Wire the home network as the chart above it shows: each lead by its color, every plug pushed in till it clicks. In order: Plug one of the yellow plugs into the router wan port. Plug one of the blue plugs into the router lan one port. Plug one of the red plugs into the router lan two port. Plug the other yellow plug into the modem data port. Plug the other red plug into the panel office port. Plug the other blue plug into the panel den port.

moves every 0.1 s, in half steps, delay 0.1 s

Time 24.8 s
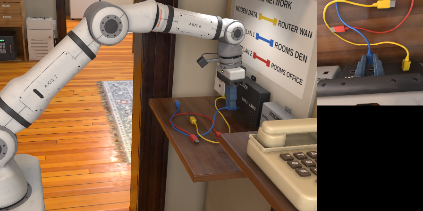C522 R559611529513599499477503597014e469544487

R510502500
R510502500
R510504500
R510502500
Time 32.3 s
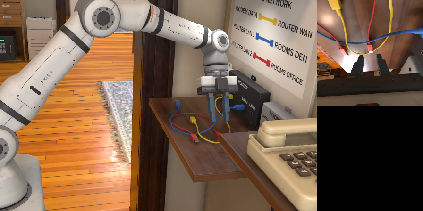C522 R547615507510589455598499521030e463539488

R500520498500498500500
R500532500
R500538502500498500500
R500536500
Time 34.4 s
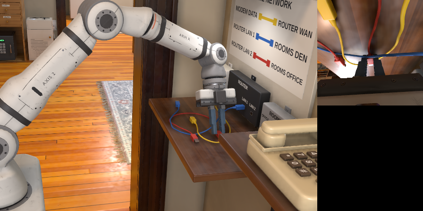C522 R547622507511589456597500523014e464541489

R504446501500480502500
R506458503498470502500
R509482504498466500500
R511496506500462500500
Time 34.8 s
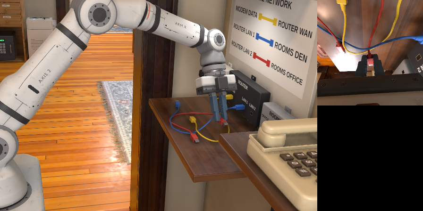C522 R549614508519588458591500542014e459536487

R509498506500462500500
R509498506500462500500
R511498506500462500500
R511500506500460500500
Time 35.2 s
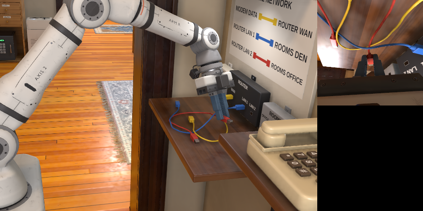C522 R551613510531588465575500566014e456533485

R509498506500460500500
R509500506500462500500
R509498504502462500500
R509500504502462502500
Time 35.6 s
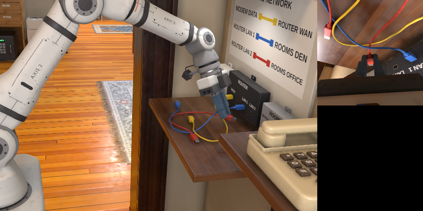C522 R553612512540588475552500585014e452530483

R509498506500462502500
R509500506500462500500
R509500506500462500500
R511498504500460500500
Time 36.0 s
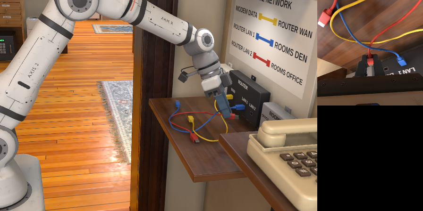C522 R555612513545588487526501597014e450528480

R511498506500460500500
R509498506500462500500
R509500506500462500500
R513502507500464500500
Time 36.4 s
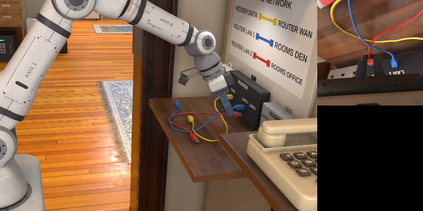C522 R557611515547588501497501600014e450527477

R515504505500468500500
R514506503502476502500
R512504500502484500500
R506502499500492500500
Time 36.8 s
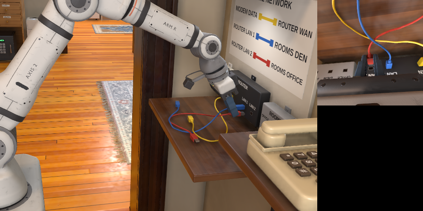C522 R560611516546588510478500598014e452528476

hold
hold
R503502496
R507502495
R511504496
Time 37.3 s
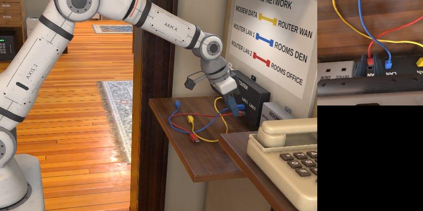C522 R560611516546588510477501597014e453528476

R513504496502498500500
R513504496
R511502498
R510502500
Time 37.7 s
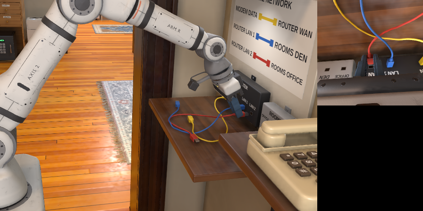C522 R563612516546588511476500597014e455530476

R510502500
R512502500
R512502500
R512502500
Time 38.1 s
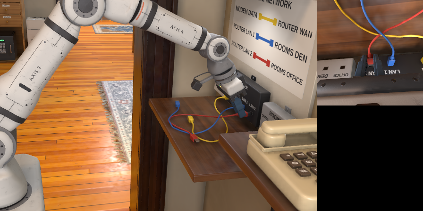C522 R565612517546588511476500597014e456531477

R512502500
R514502501
R514502501
R514502501
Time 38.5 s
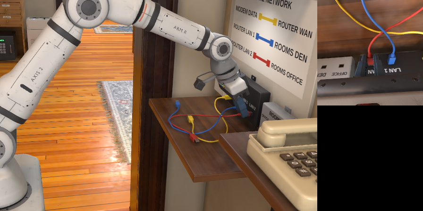C522 R567612517545589511476500597014e458532477

R516504501
R518504501
R520504502
R518502501
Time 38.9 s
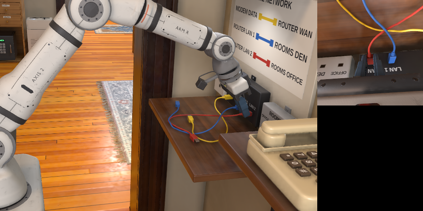C522 R568612517545589511476500597014e459533477

R520504502
R504504499500500498500
hold
hold
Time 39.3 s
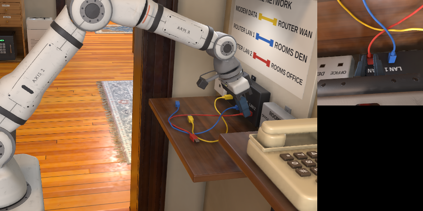C522 R568611517544589511476500597014e459533477

hold
hold
hold
R500504498501500496500
R496504497
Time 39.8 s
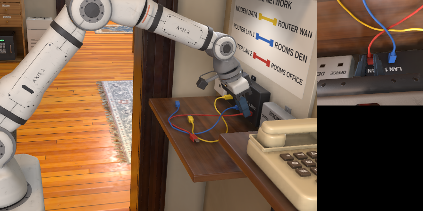C522 R568612517545589511477500597014e459533477

hold
hold
R500500498500500500500
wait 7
R500500498500500500516
hold
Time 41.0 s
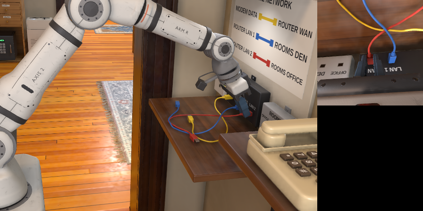C522 R568612517546588511477500597014e459533477

hold
hold
R501504496
R495498495
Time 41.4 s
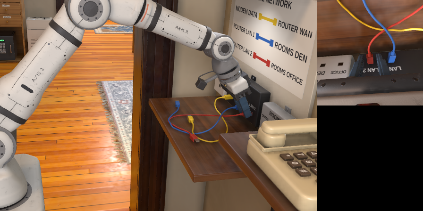C522 R568611517546588511477501597030e458533477

R487488493
R474476495500494502500
R464466497500486502500
R459470500502478500500
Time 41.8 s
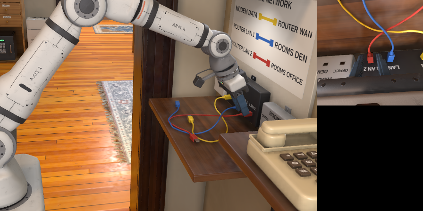C522 R564607517545588512474501596030e453529476

R462488505502470500500
R468502508500464500500
R470506511500464502500
R470506511500464502500
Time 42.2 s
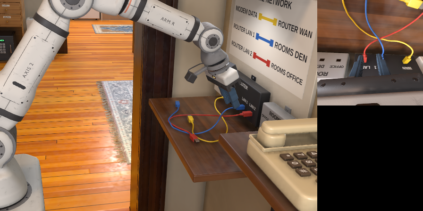C522 R556605519542588522452501588030e448525473

R470508511500464502500
R470506511502464500500
R470506511502464500500
R470506511500462502500
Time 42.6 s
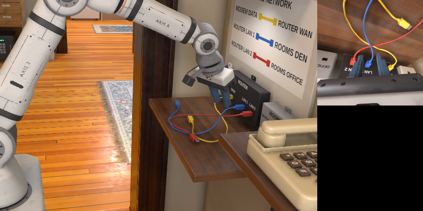C522 R549605521534588533431500572030e446524471

R470508511500462502500
R470506511500464500500
R470506511500464500500
R470506511500464502500
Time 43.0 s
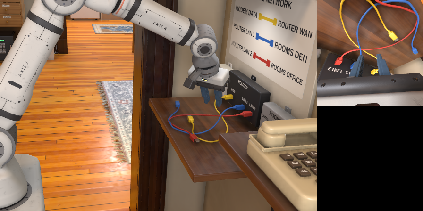C522 R542606524524588540413501550030e446524471

R470508511500464502500
R470506511500464500500
R470506511502464500500
R470510509500464502500
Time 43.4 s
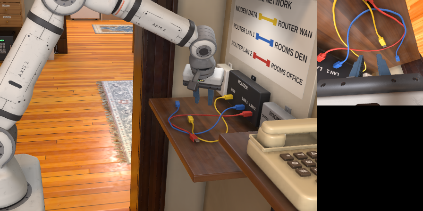C522 R535607527512589545403500525030e446524471

R472514509500464502500
R477522512500466500500
R484530509500470500500
R491532506500476502500
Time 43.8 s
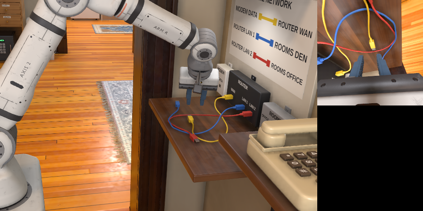C522 R530610530500589546400500499030e449526472

R495528503500484502500
R498518500500492500500
hold
R500502498
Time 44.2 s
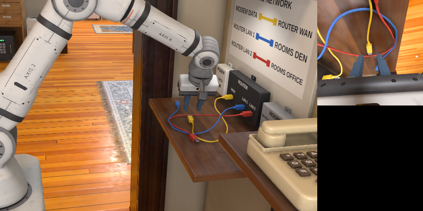C522 R528615531494589546401500488030e452527473

hold
hold
R502510498502500500500
R502522500
R504534503502500500500
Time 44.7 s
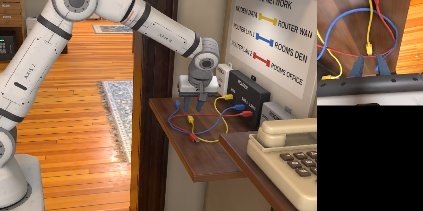C522 R529617531494588546401500488030e453528474

R503540505
R502538502502500500500
R500528502
R500516500
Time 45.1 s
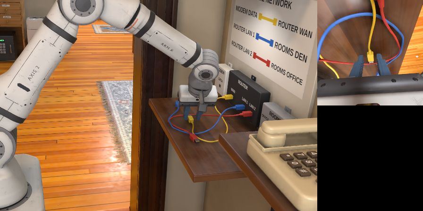C522 R529624532494588547401500488030e455530475

R500508498
hold
R501502496500500500470
hold
hold
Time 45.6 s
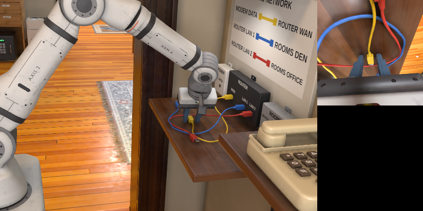C522 R529625532494588547401500488030e456530475

hold
hold
hold
hold
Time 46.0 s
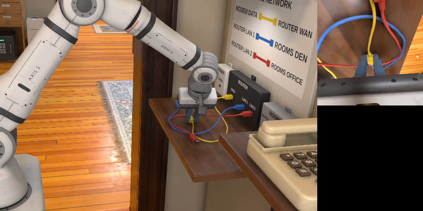C522 R529625532494588547401500488014e456530475

hold
R500490498
R500476498
R500454498
R500440500500502500500
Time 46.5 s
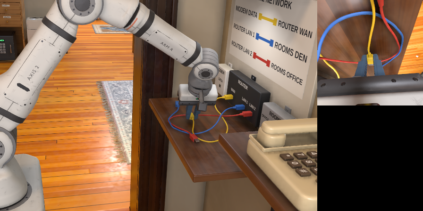C522 R529619532494588547401500488014e454529474

R503434507500508500500
R505440515500516500500
R509462526500526500500
R510484534500532500500
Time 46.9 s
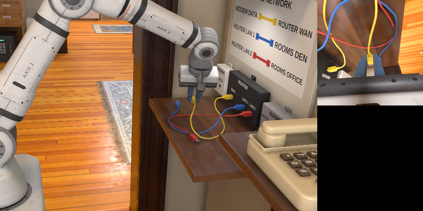C522 R530607536500588547400500500014e449526474

R511496539502536500500
R511502539502536500500
R511502539500536500500
R511502539500536500500
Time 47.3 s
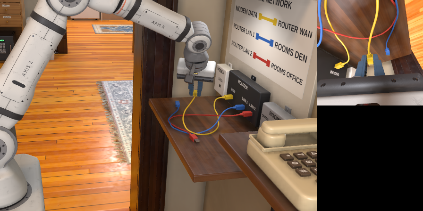C522 R532606545512588546404499527014e446525477

R511502537500536498500
R511502537500536498500
R511502537500536500500
R511504537500536500500
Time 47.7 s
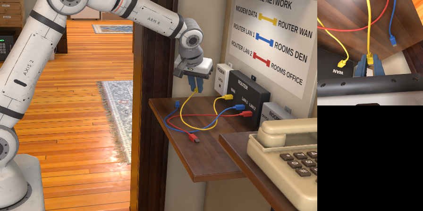C522 R534606554524588540415500552014e445525482

R513504537502536500500
R513502537502538500500
R511502537500538500500
R511502537500536498500
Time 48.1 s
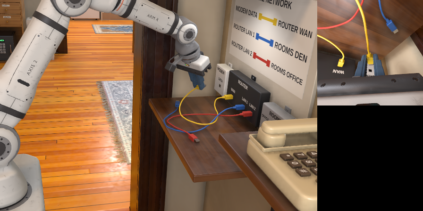C522 R537607562534588532432499574014e445528488

R511502537500536498500
R512502535500536500500
R511502537500536500500
R514504535502536500500
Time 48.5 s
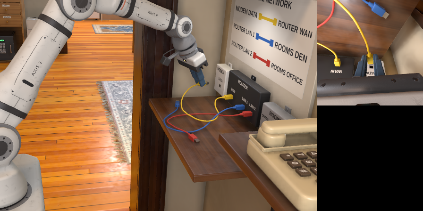C522 R539607571542588522454500589014e447532496

R519512530502534498500
R524520525500530500500
R523522517500522500500
R519520508500512500500
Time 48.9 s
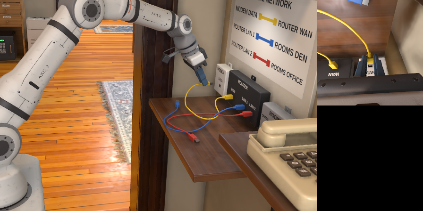C522 R544610577546588512475500597014e452539503

R510512500
hold
hold
hold
hold
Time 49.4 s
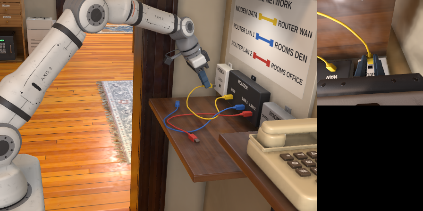C522 R545611577546588511476500597014e453540504

hold
R503502496502502502500
R507502495501502504500
R509502496499502506500
R511502498
R511502498500500502500
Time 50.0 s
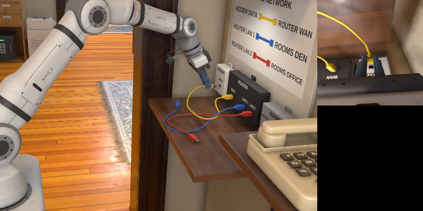C522 R546611577543589511478499598014e455542505

R513500498
R512502500
R510502500
R510500500
